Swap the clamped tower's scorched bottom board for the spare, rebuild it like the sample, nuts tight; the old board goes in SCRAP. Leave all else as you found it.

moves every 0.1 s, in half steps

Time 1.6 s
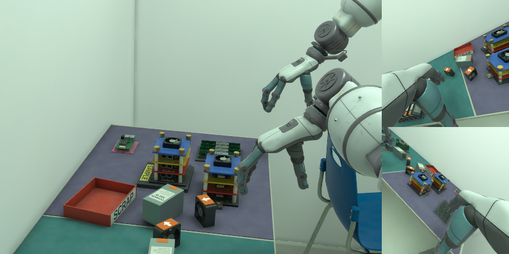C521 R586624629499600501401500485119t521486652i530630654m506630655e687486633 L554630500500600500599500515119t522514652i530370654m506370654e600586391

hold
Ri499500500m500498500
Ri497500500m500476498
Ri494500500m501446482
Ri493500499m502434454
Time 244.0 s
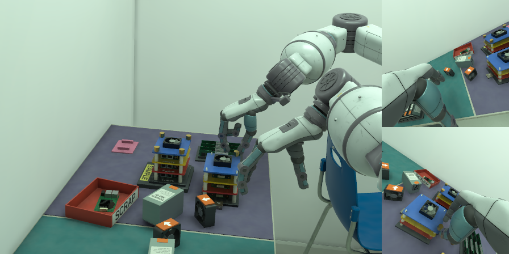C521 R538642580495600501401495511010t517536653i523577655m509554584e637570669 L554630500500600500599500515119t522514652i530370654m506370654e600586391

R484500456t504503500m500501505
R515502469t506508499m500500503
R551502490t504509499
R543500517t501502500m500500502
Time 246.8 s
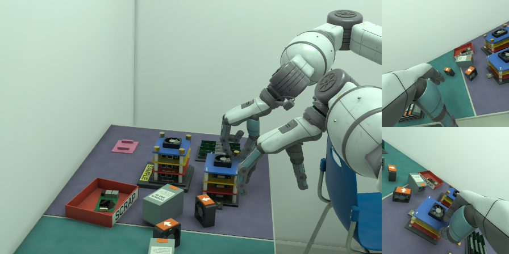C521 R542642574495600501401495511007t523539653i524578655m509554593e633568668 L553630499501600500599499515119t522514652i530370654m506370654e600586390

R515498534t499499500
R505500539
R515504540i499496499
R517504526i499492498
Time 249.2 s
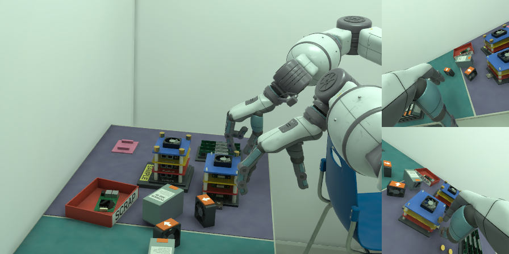C521 R543643583495600500401495511007t522539653i523579655m509554593e641572672 L554630500500600500599500515119t522514652i530370654m506370654e600586391

R471500477i500500499
R482500461i500502500
R480498454
R499498462t505506499i500501501e469490485
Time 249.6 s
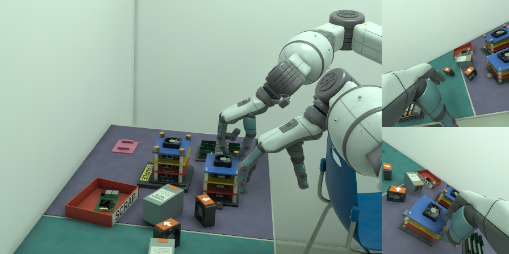C521 R537643577495600501401495511015t518530654i524577654m509554593e632567667 L554630500500600500599500515119t522514652i530370654m506370654e600586391

R537500480t505510499
R551502505t502504499
R526498526t500501500
R508500538t499499500
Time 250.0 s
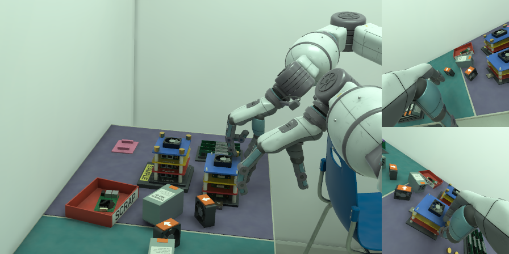C521 R543642576494600500401494511007t523539653i524580656m509554593e636570669 L554630500500600500599500515119t522514652i530370654m506370654e600586390

R513502541
R504504535i500493498
R472500523i500491498
R458498500
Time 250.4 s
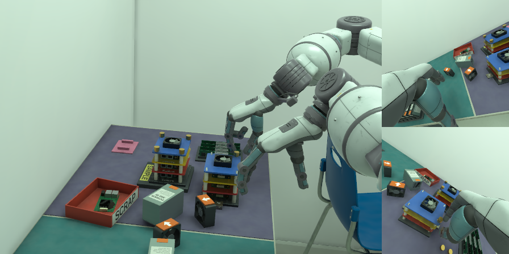C521 R543643583495600500401495511007t522538653i524578655m509554593e642572672 L554630500500600500599500515119t522514652i530370654m506370654e600586391

R470500474i500500501
R482502461i500502500
R482500457
R498498464t505507499i500501500e468488482
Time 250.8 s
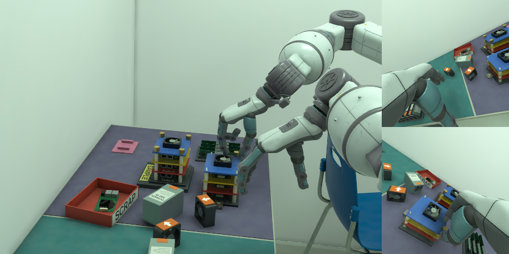C521 R537643577495600501401495511015t518531654i524577655m509554593e633567667 L554630500500600500599500515119t522514652i530370654m506370654e600586391

R537500480t505510498e507508504
R551502503t502505499e535520521
R526498526t500501500e535520517
R508500538t499499501
